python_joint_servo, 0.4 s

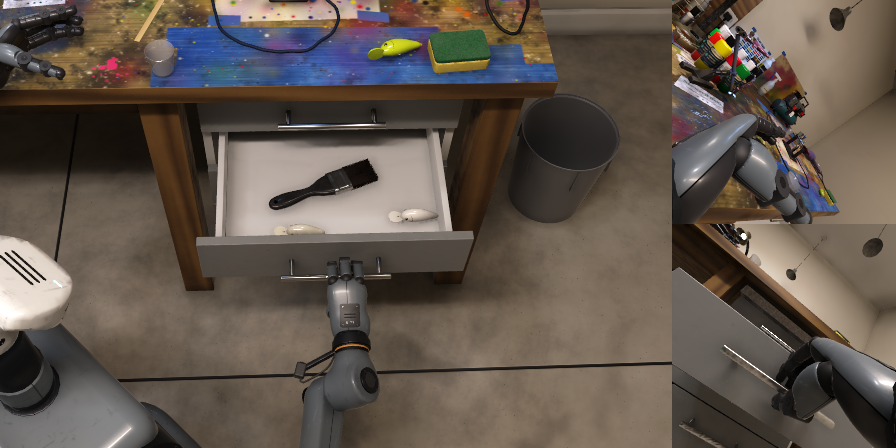R joints 5 30 -36 97 -17 12 44, 571 -32 28, 58 58 -58, 41 40 82, 15, tips 16 31 123, 25 64 124, 6 60 123, -14 62 122. L joints -9 31 58 121 -88 61 -123, 425 425 402, 66 -75 4, -75 -66 -1, 96, tips 17 13 122, 29 -106 124, 6 -107 125, -18 -107 121. Torso joints 282. Camera 11 -481 1354, 41 34 -85, 67 -74 3
right.servo_j([0.083, 0.522, -0.628, 1.691, -0.296, 0.217, 0.768])
right.gripper.move(0.015)
right.move_thumb(0.016, 0.031, 0.123)
right.move_index(0.025, 0.064, 0.124)
right.move_middle(0.006, 0.060, 0.123)
right.move_ring(-0.014, 0.062, 0.122)
left.servo_j([-0.153, 0.543, 1.021, 2.111, -1.530, 1.056, -2.143])
left.gripper.move(0.096)
left.move_thumb(0.017, 0.013, 0.122)
left.move_index(0.029, -0.106, 0.124)
left.move_middle(0.006, -0.107, 0.125)
left.move_ring(-0.018, -0.107, 0.121)
torso.move(0.282)

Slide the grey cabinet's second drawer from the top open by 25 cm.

right.servo_j([-0.065, 0.628, -0.559, 1.911, -0.282, 0.147, 0.838])
right.gripper.move(0.061)
right.move_thumb(0.017, 0.008, 0.124)
right.move_index(0.027, 0.085, 0.125)
right.move_middle(0.006, 0.086, 0.125)
right.move_ring(-0.016, 0.085, 0.121)
left.servo_j([-0.154, 0.543, 1.022, 2.111, -1.530, 1.057, -2.143])
